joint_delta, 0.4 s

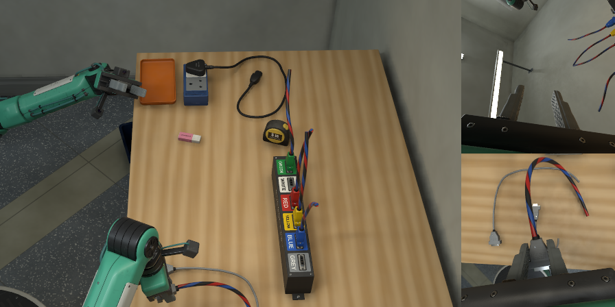R joints 125 96 -94 122 -87 107 -131, 399 -528 185, 25 -8 -96, -40 -91 -3, 27. L joints 47 16 -35 85 -33 51 137, 645 -19 211, -3 -87 49, 79 -32 -53, 44. Torso joints 513. Camera 27 -1163 1429, 42 51 -75, 79 -62 2

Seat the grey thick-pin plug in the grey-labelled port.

R502388511453494426645473 L430431540543532456434500 T501
